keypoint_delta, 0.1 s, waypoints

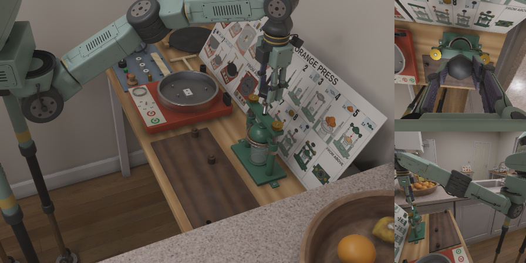R 198 673 952, -1 100 0, 49 0 -87, 46. Base. Camera 947, 1 65 76, 100 -1 0

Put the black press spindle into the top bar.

R499502500507500493497500507 B499500500
